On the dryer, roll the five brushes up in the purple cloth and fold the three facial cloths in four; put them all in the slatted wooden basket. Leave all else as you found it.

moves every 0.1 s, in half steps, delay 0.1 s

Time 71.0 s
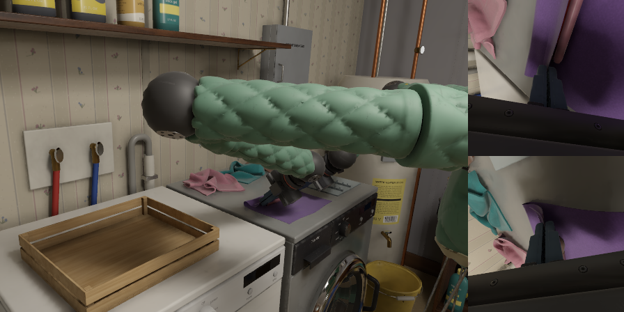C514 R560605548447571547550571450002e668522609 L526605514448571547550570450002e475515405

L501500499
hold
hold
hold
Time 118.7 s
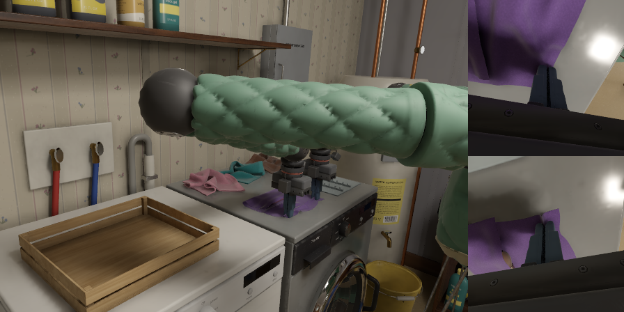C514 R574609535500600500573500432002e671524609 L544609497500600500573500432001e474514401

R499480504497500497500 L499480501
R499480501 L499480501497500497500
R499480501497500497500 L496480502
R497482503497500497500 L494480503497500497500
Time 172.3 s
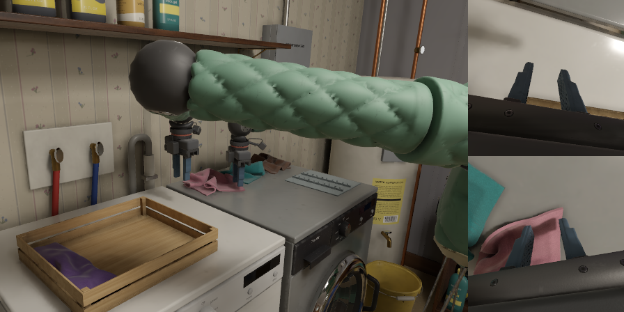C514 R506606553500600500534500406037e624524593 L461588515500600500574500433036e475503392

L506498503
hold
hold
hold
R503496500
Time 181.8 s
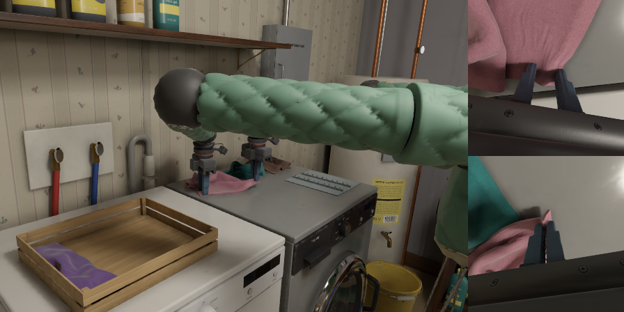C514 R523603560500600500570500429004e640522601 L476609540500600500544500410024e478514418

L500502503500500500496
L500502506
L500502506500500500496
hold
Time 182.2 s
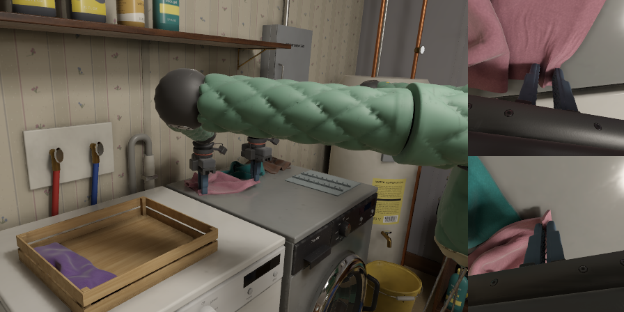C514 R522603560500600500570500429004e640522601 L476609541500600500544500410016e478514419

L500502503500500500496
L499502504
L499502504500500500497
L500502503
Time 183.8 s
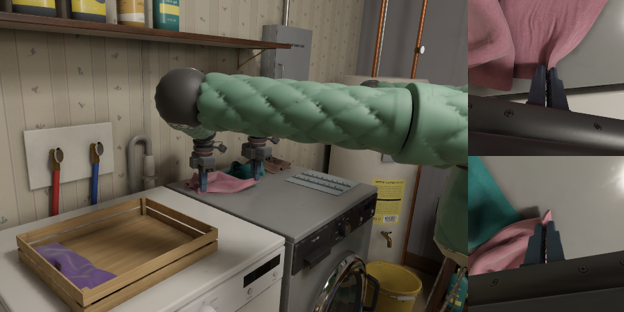C514 R523602560500600500570500429004e641521601 L476606541500600500546500411004e478512419

R510482498 L517470485500492500500
R511480500 L518470487500492500500
R513476501499498501500 L521466484500490500500e501486501
R516472498 L523462481500490500500
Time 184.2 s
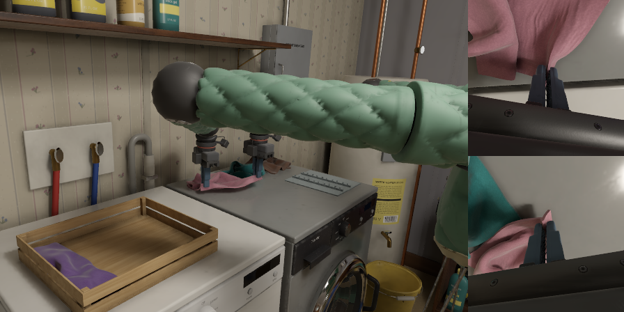C514 R525598560500600500570500429004e643519602 L479601538499600500551501414004e477509415

R518468498 L529460478500488500500
R521464495 L533458476500488500500
R523460497e509484503 L536456473500488500500
R524458495500498500500 L537456472499488499500
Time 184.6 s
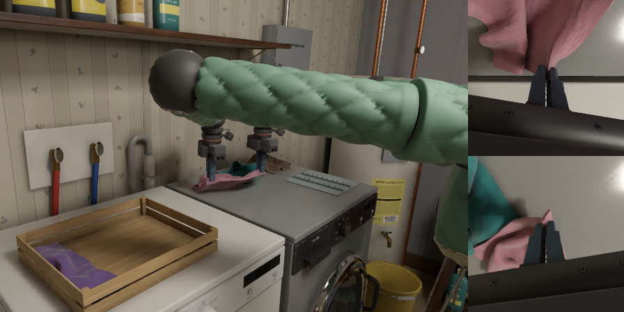C514 R528592559500600500571500429004e647516603 L484593534499600501557501418004e477504410

R525456494 L539454471499488499500
R527458492 L542456470500488500500
R528458494500498500500 L542456470500490500500e501480487
R531456491 L544454470500490500500e503476491
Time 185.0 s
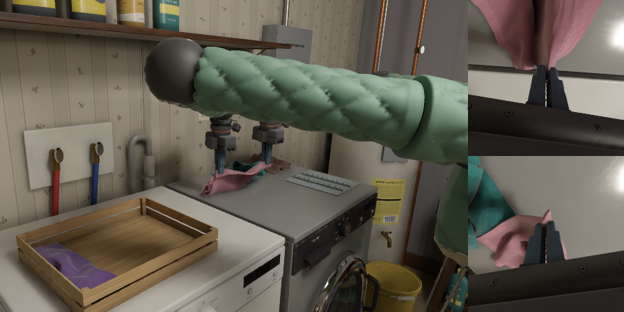C514 R533584558499600500571500430004e651511605 L492585528499600501564501423004e477499404

R535456486 L547452470499490499500
R541452483500498500500 L553450467499490499500
R545448482500496500500 L554448466500490500500
R546448477 L557448466500492500500e505474491
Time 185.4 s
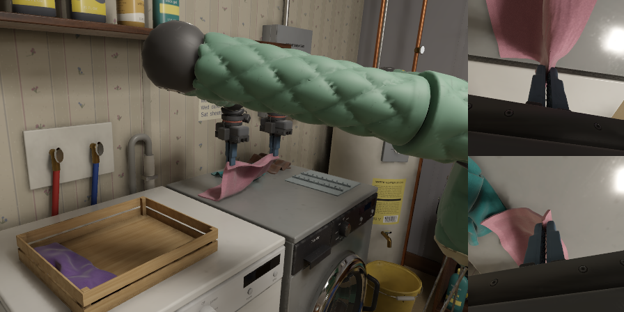C514 R540575556499600500572501431004e658507606 L502575522500600500569500427004e477493399

R549450475500496497500 L560446466500492500500e505474491
R550452473 L561450464499492499500e504480490
R552454472500498500500 L560456463499494499500e504484493
R550460470500498500500 L557462463500496500500
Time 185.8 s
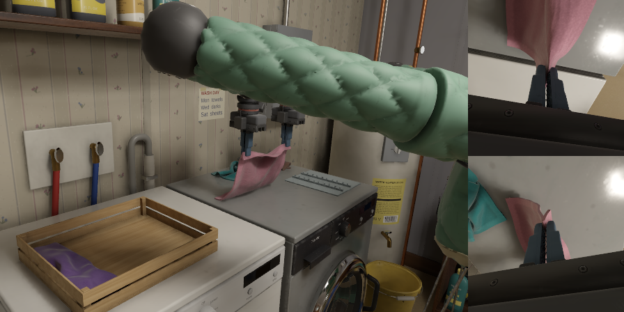C514 R550565551500600500573500432004e664502607 L514565515499600500573501431004e478487395

R549466469 L557466463500496500500
R549474466e521490504 L557472463
R549478469e520492502 L554476463
R547478468e520490502 L551480463
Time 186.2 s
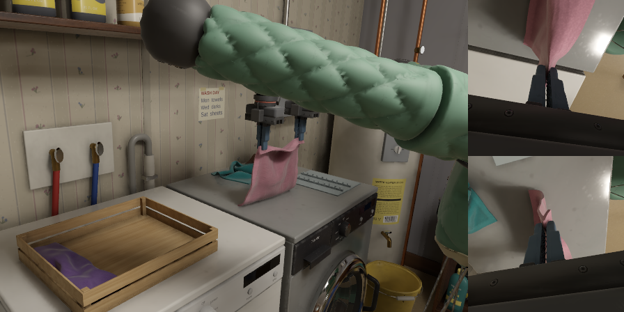C514 R560559544500600500574500433004e670499607 L525559507499600501574501433004e479483391

R547480465 L550480462
R547482465 L550482462
R548486463 L550484462e504490498
R548488463 L548490463e503490497
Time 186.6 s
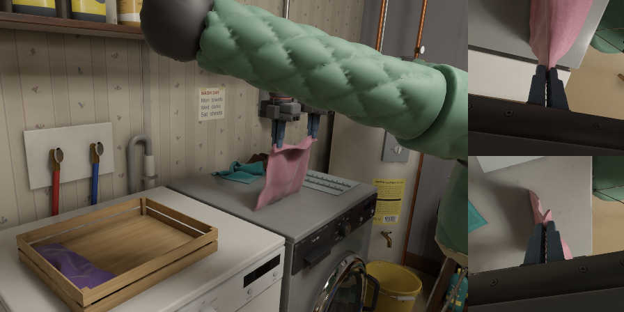C514 R569556538500600500574500433004e675497608 L535556500499600500574501433004e480481388

R546492463 L547492465
R529496475 L530496476
R512498490
L500498497
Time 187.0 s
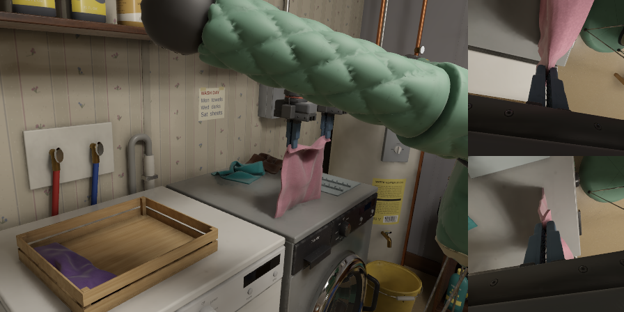C514 R577554532500600500574500433004e677496608 L543555494499600500574501433004e480480387

hold
hold
hold
R501496496
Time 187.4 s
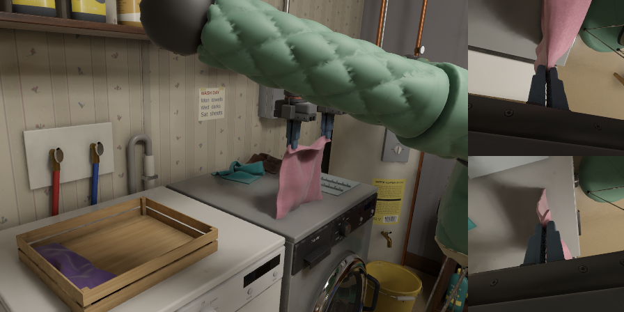C514 R577555532500600500574500433004e677496608 L542555494500600500574500433004e480480386

R501496496
L501498499
hold
hold
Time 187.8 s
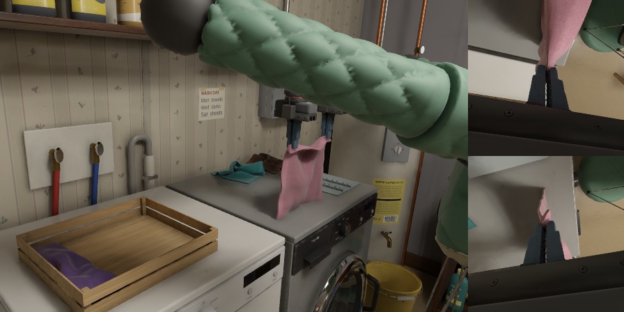C514 R577554532500600500574500433004e677496608 L542555494499600500574501433004e480480386

R503498497
hold
hold
hold
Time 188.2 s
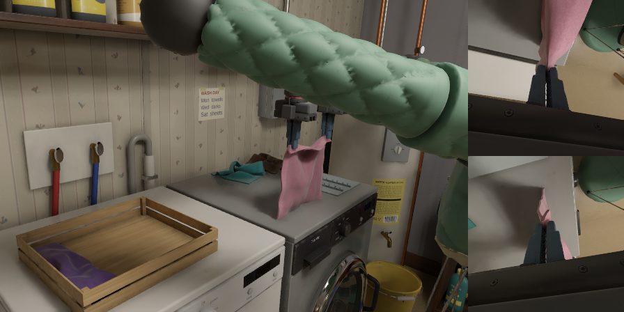C514 R577555532500600500574500433004e677496608 L542555494499600500574501433004e480480386

hold
hold
hold
R501492501 L500490497
R502486504 L497484497
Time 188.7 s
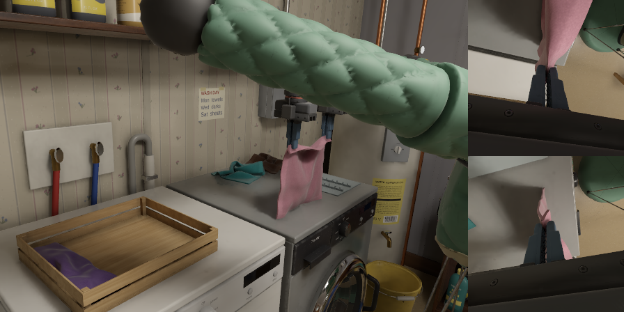C514 R577554532500600500574500433004e677496608 L542555494499600500574501433004e480480386

R499486507 L493484499499498499500
R496492507 L492492503
R492502509 L487502507
R488510513 L486510512
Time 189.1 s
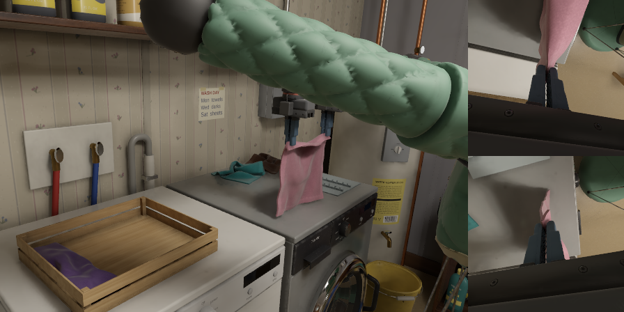C514 R576553534500600500574500433004e677496608 L540553495500600499574500433004e480480386

R483518515 L483518515
R481524518 L482524516
R479530519501498501500 L479530519e495518520
R478530520e487518502 L478532520e495518523
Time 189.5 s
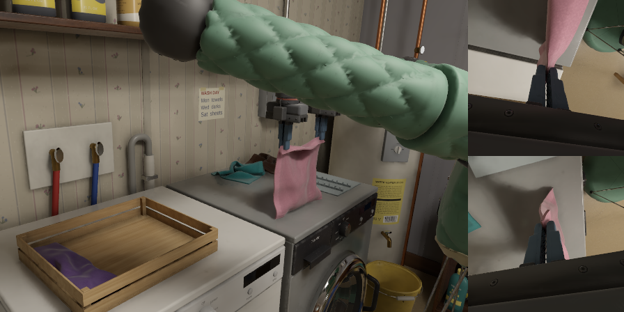C514 R572558537500600500574500433004e676499608 L536558498500600499574499433004e479483388

R478530520e484518502 L478530520e495520523
R477528519e483520500 L478530520501500501500e494522521
R475530521e480524501 L477530522
R474532522e480524501 L474532522
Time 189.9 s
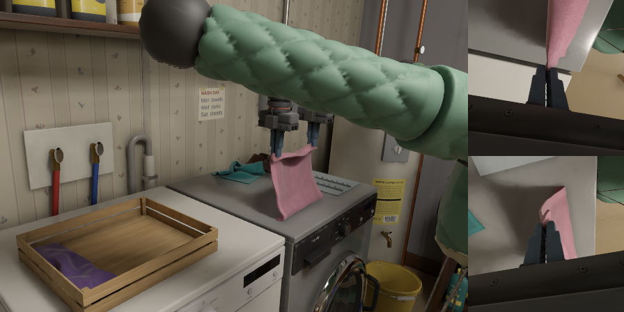C514 R566565542500600500574500433004e673502608 L531565503500600500574500433004e478486391

R474532525e479524499 L474532522
R474532525e479522499 L472530523
R474530522 L475530523
R474530522 L475530523
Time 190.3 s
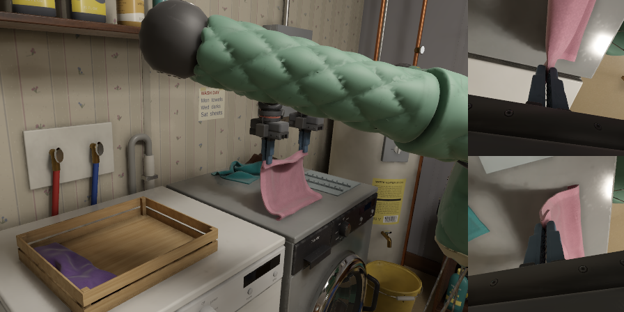C514 R561572547500600500574500433004e670505608 L525572508500600500574500433004e477489394

R477528522 L477528522
R478526520 L477526522
R478524520 L478526520
R477524519 L477526519
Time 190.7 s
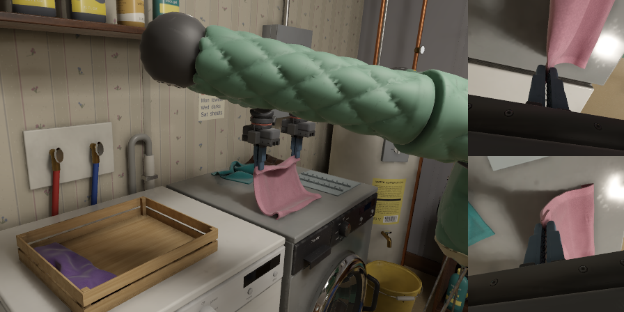C514 R555578552500600500574500433004e668509608 L520578513500600500574500433004e477493398

R477524519 L477526519e499518527
R478524520 L478524520
R478524520 L479522522
R479524519 L479522519
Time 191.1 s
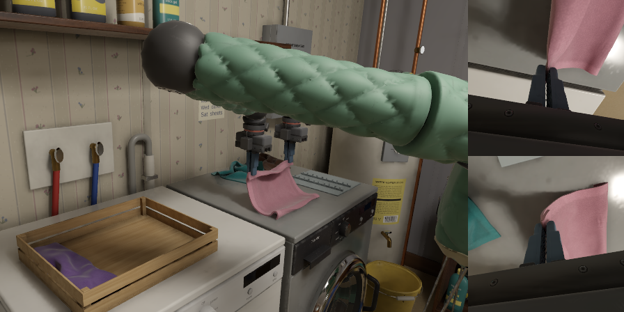C514 R550584556500600500574500433004e665512608 L515584517500600500574500433004e477496401

R479522519 L481522518
R481518518 L482520516
R488510510 L488510510
hold
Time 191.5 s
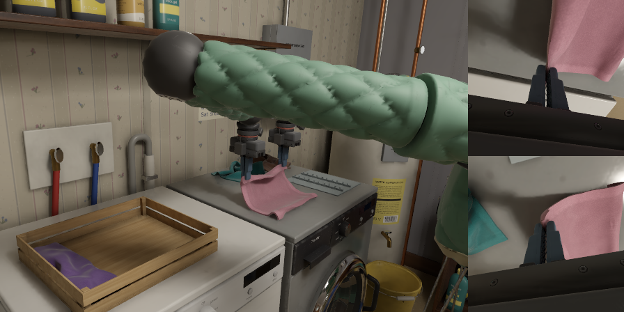C514 R546588560500600500574500433004e662515608 L511589521500600500574500433004e476499404

hold
hold
hold
R497500503 L496498504
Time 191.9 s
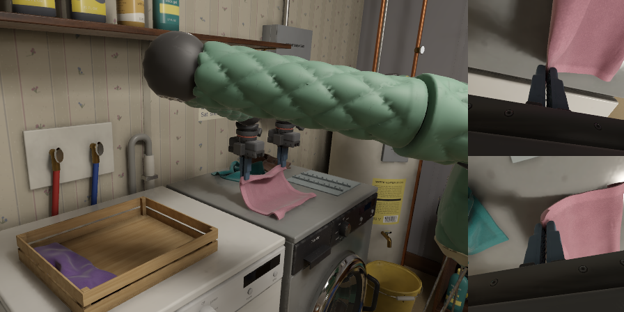C514 R546588560500600500574501433004e662515608 L511588521500600500574500433004e476499404

R492500509499500499500 L490500507
R489500512e486506498 L488502510
R488500513e486506498 L486502512
R488502513e481508496 L485500513
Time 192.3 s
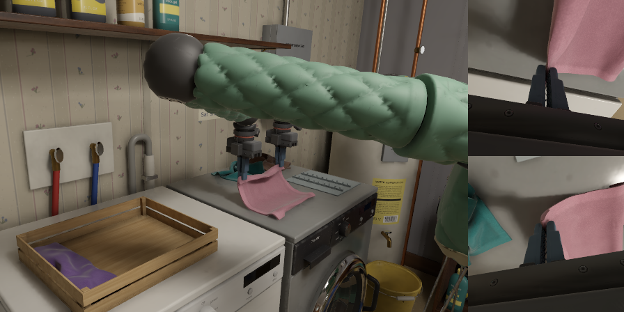C514 R544589562500600500574500433004e661515607 L508589523500600500574500433004e476500405

R486502515e481510496 L485500513
R483502515e481510496 L485502513
R483502515e481512496 L483502515
R482504516e476508494 L482502516
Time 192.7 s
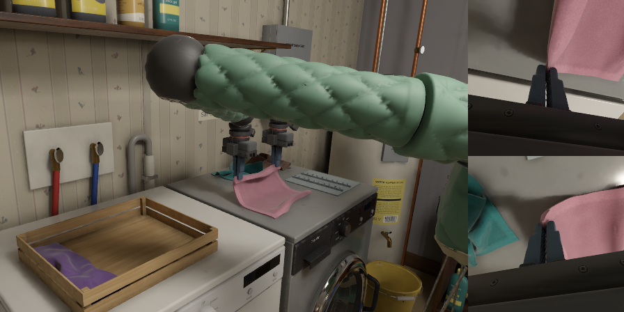C514 R541590566500600500574500433004e659515607 L505590526500600500574500433004e477500407

R481504518 L481502518e504512525
R479504516 L481504518e504512528
R481498518 L479498519e502510527
R489502512 L488504510e502514524
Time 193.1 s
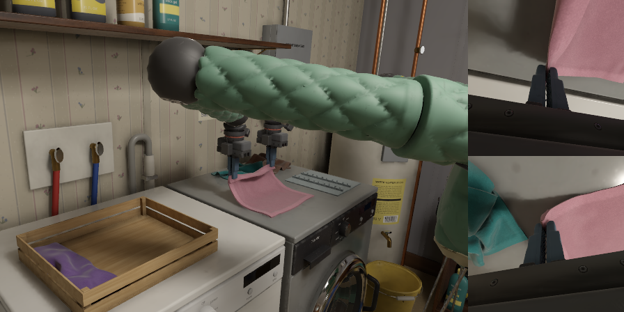C514 R536591569500600500574499433004e656515606 L500591530500600500574500433004e477501410

hold
R501498499
hold
R504496496 L504496496
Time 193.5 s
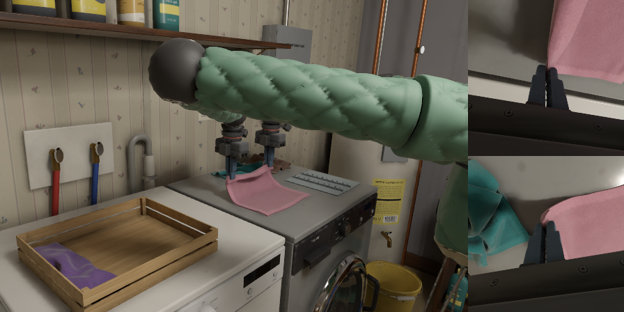C514 R536592570500600500574500433004e656515606 L500592531500600500574500433004e477501410

R512494487499500499500 L512494487499500499500
R522490474 L521490475
R527490468497500497500 L527490468498498496500
R530490468497500497500 L530492468497498494500
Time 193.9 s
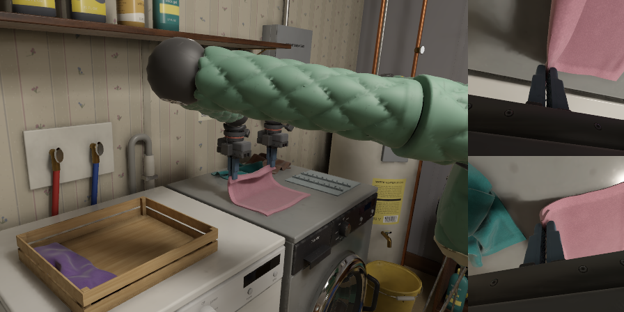C514 R539591566501600499574498433004e657515606 L503591527501600499574499433004e477501407

R529494469496500496500 L529494469496500496500
R530496471496500496500 L529496469496500496500e500502500
R530500471494500495500 L530498471494500495500
R533502471494500495500 L533502471494500495500
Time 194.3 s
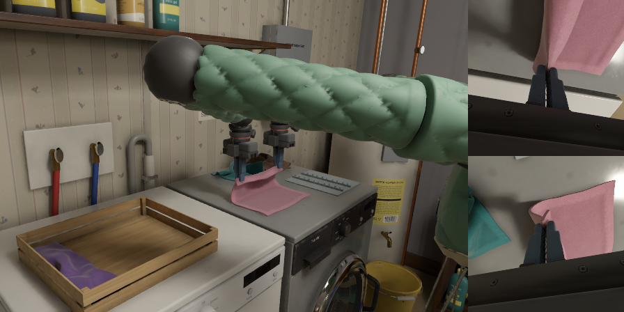C514 R545590560504600496574494432004e660515607 L509590521504600496574494433004e476500404

R532506469494498495500 L533506471494500495500
R533508471494498495500 L533508471494500492500
R532510472494500492500 L532510472494498492500
R530512474494500492500 L530512474493498493500
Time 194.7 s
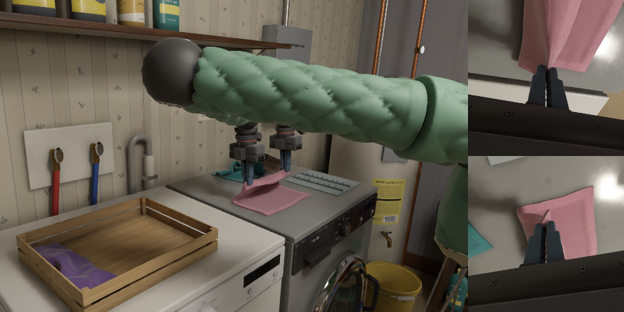C514 R551592555508599492574489433004e662517608 L515592515509599492574488433004e476502402

R528514474493500493500 L528514474494500495500e499512507
R526516475494500495500 L528516474494500495500
R526518475494500495500 L528520474494500495500
R525520477494500495500 L526522478494500495500
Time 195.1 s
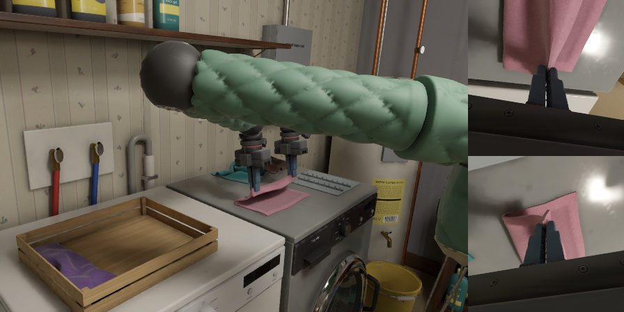C514 R557596550513598488573483434004e663520608 L521596510513599488573483434004e475504401

R521520481494500495500 L521520481496500493500
R517518485 L517518485
R511516488 L512514490
R508514491 L510512493
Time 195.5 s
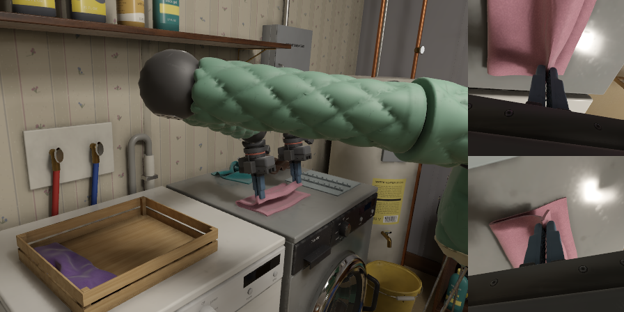C514 R560601547515598486572479434004e664522608 L524601507516598487573479434004e475507401

R508510494 L507510496
R507508496 L505510494
R506508497 L504508496
R503510497 L503508497e502508516
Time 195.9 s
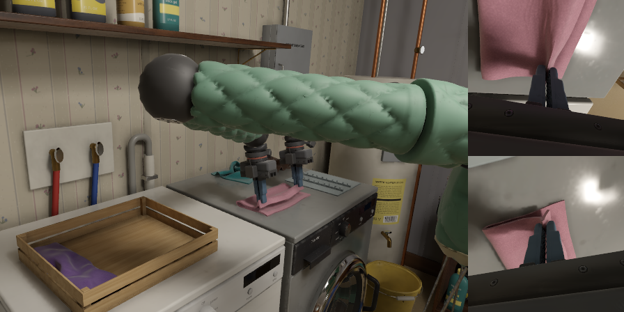C514 R561603546515598486572479434004e664524608 L525603506516598487573479434004e475508401

R501510499 L501508499e502506516
R500508500501500501500e489502498 L500508500501500501500
R500508500503500503500e489500498 L500510500503500503500
R497506500504500504500e493506499 L499510501503500506500
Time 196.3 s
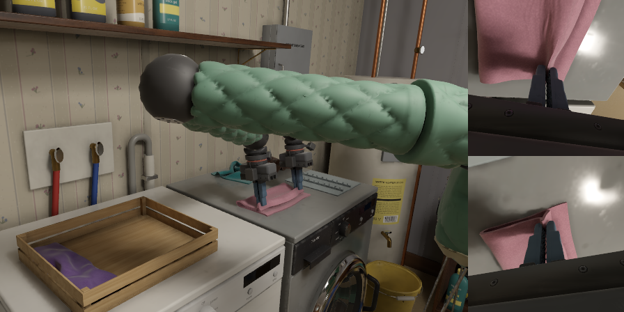C514 R561605546514598487573481434004e664523608 L525605506515598488573481434004e475508401

R500506500e491514497
Re493504499
hold
hold
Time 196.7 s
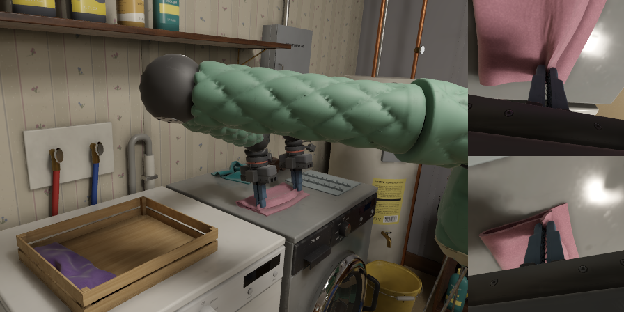C514 R560607546513598488573482434004e664524608 L524607507513598488573483434004e475509402

hold
hold
R501500499 L501500499
hold
hold
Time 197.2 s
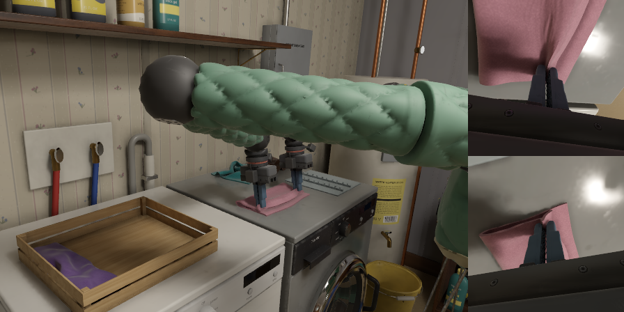C514 R560607546513598488573482434004e663524608 L524607507513598488573483434004e475509402

R501498499 L501498499
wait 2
R501500499507500507500 L501500499507500507500
R501502499513500515500 L501502499515500514500
R501502499518500519500 L503502497516500518500
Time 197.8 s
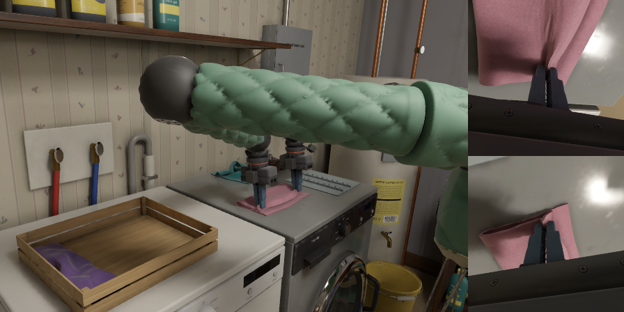C514 R560607546508599492573488433004e664524608 L524607507509599493574489433004e475508400

R503502500516500518500 L504502498516500518500
R501500501510500512500
L500500500504500504500
hold
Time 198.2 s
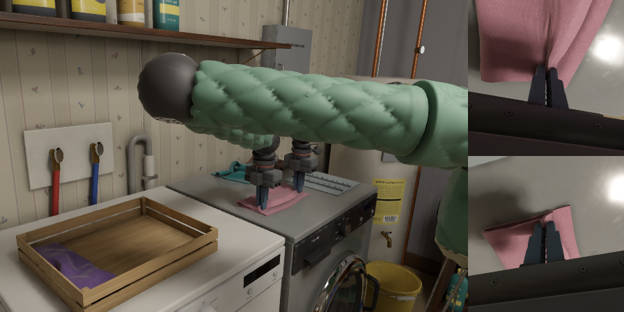C514 R560608546499600500574500433004e667523609 L524608507501600500574499433004e475508399

hold
R504500496501500499510 L504500496501500501510
R507500493501500499517 L507500493500500503517
R510500493 L508500491e500500511
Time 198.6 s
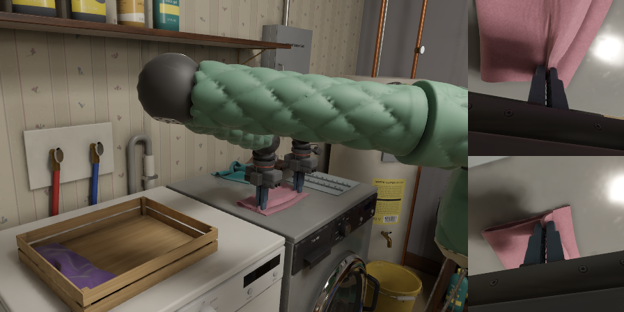C514 R561608546500600500574500433021e666523609 L525608506500600500574500433017e475508399

R510500493500500500507 L508500494501500501511e500500508
R510500493 L508500494
R508500491500500500506 L507500493500500500507
R507498493 L507498493
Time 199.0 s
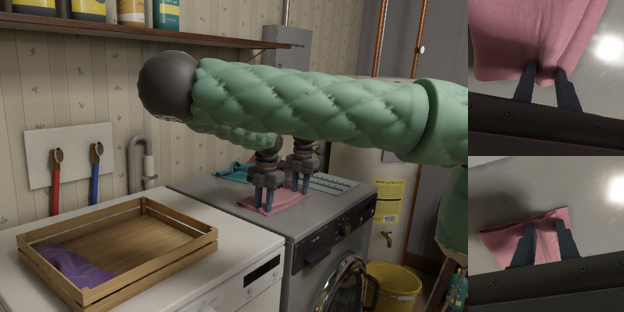C514 R562608545500600500574500433034e667523609 L526608505499600501574501433035e475507399

R507500493500500500504 L508498494500500500503
R508498494 L508498494
R507498496 L508498494
R504498496
